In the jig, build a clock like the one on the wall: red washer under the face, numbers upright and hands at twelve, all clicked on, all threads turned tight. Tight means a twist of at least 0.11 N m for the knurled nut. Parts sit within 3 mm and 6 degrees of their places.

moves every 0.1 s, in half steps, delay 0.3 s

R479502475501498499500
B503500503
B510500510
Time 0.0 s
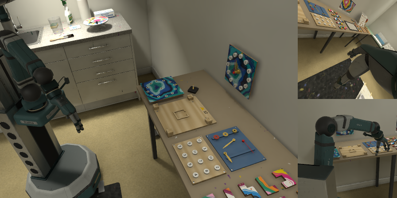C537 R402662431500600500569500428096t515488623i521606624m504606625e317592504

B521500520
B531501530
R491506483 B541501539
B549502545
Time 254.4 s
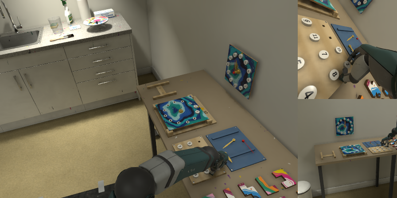C537 R557715398500600500574500568017t517524607i517570608m506544574e475620322

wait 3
Rt501505500i501495500
hold
Ri501494500
Ri500494500
Rt499497500i500497500
Rt499499499i500498499m500500499
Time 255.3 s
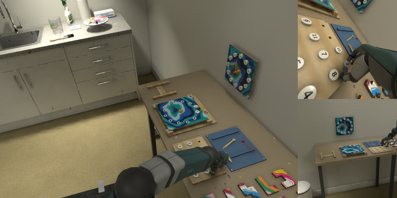C537 R557715398500600500574500568012t518528607i518565608m506544574e475620322

Ri500499498m500500497
Rt500504499i500498499
Rm500500497
Rm500500497
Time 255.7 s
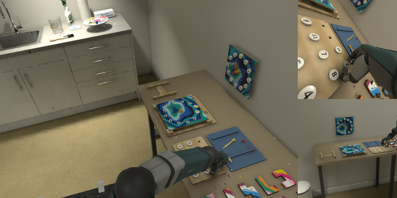C537 R557715398500600500574500568012t517526607i518563608m506544574e475620322

Rm500500497
R489496509t501501499
R489486509
R489466509
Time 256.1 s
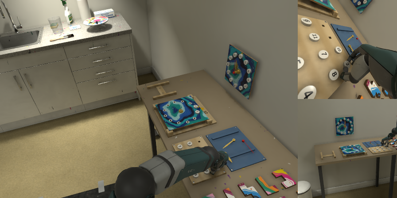C537 R557715398500600500574500568010t517529606i518563608m506544570e475620322

R489446509
R499434516
R517432529
R530446539
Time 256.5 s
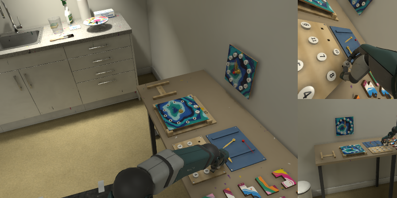C537 R557710399500600500574500568010t518529606i518563608m506544568e474620321

R532472539
R522492532
Rt499501500i501497499
hold
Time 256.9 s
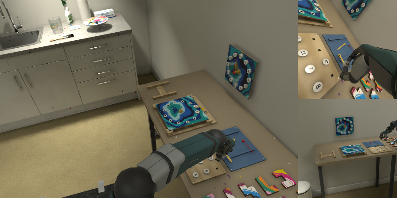C537 R564697403500600500574500568010t518529606i518563608m506544568e475620322

hold
hold
hold
R489500509 B506500500
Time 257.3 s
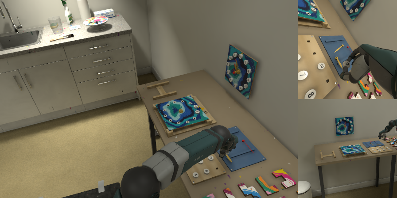C537 R567697405500600500574500568010t518529607i518563608m506544568e478623324

B518500500
R488502510499502499500 B531500500
B542500500
B551500500
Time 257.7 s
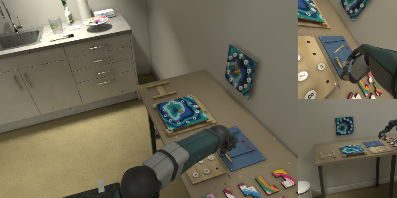C537 R566697407500600500574500568010t517529607i518563608m506544568e478623325

B558500500
B562500500
B565500500
B564500500
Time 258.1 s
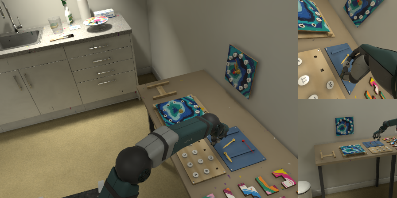C537 R561697425500600500574500567010t517529607i518563608m506544568e473623341

B561500500
B555500500
B548500500
B537500500
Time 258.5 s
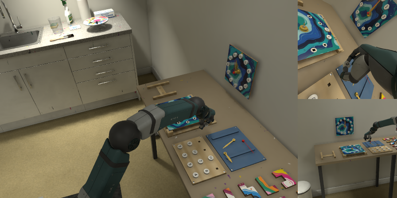C537 R552697452500600500574500567010t517529607i518563608m506544568e465623367

B526500500
B513500500
hold
R489500506
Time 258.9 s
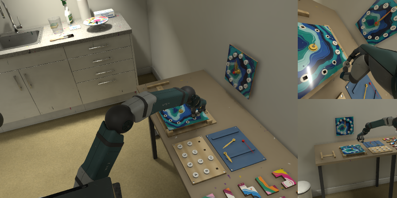C537 R547697470500600500574500567010t517529607i518563608m506544568e458623387

hold
hold
hold
R488502508
